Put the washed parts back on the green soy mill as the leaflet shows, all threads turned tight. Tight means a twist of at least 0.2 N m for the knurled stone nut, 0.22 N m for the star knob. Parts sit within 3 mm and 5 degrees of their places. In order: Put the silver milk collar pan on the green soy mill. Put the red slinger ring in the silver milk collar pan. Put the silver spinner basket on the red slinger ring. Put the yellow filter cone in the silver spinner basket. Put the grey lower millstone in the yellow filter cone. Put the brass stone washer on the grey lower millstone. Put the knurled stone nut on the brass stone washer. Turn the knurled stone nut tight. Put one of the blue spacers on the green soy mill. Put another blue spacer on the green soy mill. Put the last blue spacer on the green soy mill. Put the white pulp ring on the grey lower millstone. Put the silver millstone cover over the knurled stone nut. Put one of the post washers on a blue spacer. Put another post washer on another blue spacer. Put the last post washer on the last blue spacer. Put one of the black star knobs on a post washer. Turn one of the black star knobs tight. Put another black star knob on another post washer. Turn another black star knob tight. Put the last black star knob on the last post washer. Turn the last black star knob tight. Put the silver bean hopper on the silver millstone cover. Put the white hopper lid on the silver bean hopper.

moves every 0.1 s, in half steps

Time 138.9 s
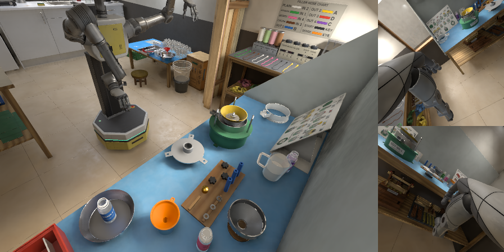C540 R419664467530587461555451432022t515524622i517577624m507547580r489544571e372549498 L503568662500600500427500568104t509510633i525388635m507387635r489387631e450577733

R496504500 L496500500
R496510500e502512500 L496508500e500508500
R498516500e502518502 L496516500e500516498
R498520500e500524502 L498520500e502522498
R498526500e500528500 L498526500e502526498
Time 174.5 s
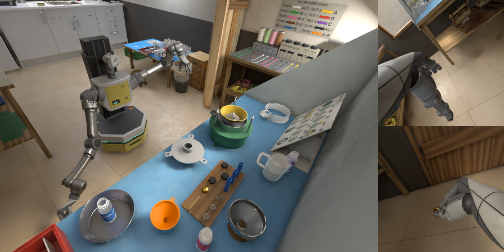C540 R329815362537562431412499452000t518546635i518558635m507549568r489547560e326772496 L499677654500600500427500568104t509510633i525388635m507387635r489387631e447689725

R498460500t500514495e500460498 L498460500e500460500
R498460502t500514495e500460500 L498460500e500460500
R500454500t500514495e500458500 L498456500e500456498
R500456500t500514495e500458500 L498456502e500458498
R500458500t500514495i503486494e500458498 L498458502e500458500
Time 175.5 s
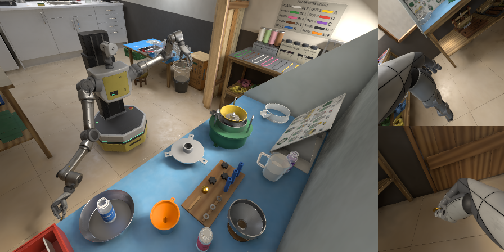C540 R329793362537562431412499452000t518546634i519557635m507549568r489547560e326750496 L500655654500600500427500568104t509510633i525388635m507387635r489387631e447666725

R500456502t500514495e500458500 L498456500e500456500
R500456500t501514495e500458498 L498456500e500456498
R498458500t501514495i501487495e500458498 L498458502e500458498
R498458500t501514495e500458498 L498458502e500460500
R500458500t501514495e500458498 L498458500e500458498
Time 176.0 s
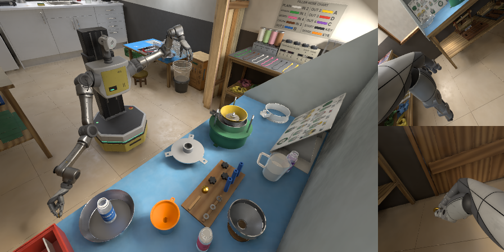C540 R329781362537562431412499452000t518547634i518558635m507549568r489547560e326739496 L499644654500600500427500568104t509510633i525388635m507387635r489387631e447655725

R500458500t501514495e500458498 L498458500e502458498
R500460502t501514495e500458500 L498458500e500458500
R498458502t501514495e500458500 L498458502e500458500
R498458500t501514495e500458498 L498456502e500458500
R500458500t501514495e500458498 L498458502e500458498
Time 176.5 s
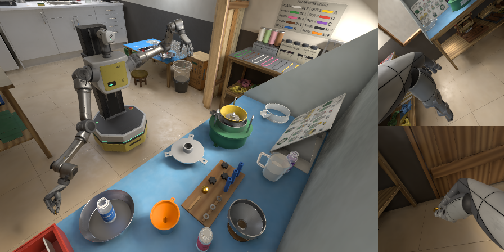C540 R329770362537562431412499452000t518547634i518558635m507549567r489547560e326727496 L499633654500600500427500568104t509510633i525388635m507387635r489387631e447644725

R500458500t501514495e500458498 L498458500e500458500
R498460502t501514495e500458498 L498460500e500458500
R498458502t501514495e500458498 L498458500e500458500
R500460502t501514495e500456498 L498460502e500460500
R500464500t501514495e500454496 L498464502e498462502
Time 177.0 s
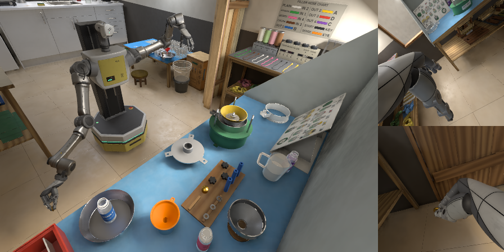C540 R329760362537562431412499452000t518547634i518558635m507549567r489547560e326716497 L499622654500600500427500568104t509510633i525388635m507387635r489387631e447633725

R498470500t501514495e498458496 L498470502e498466502
R498478500t501514495e500472498 L498476500e500476500
R500484500t501514495e500484498 L498484500e500484498
Rt502514494e500492500 L498490500
R498494502t502514494
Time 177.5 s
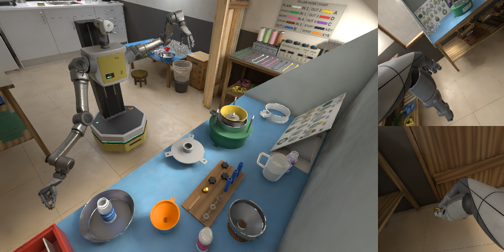C540 R329756362537562431412499452000t518547634i518558635m507549567r489547560e326709496 L499618654500600500427500568104t509510633i525388635m507387635r489387631e447628725

Rt502513495
hold
R500498500
hold
R498494500 L498494502
R498486500e502488498 L498488502e500488500
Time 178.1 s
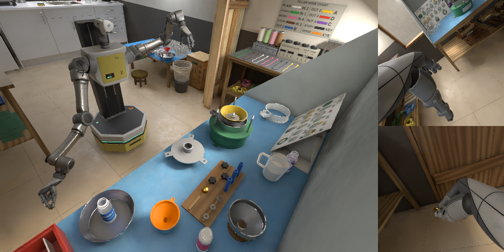C540 R329755362537562431412499452000t518546634i518557635m507549567r489547560e326710496 L499618654500600500427500568104t509510633i525388635m507387635r489387631e447627725

R500478502e502476498 L498478500e500476500
R500466502e500464498 L498466500e500466500
R498458502e500458498 L498456502e502458498
R498448500e500456500 L498448502e502452498
R500444500e502458500 L498444500e502448496
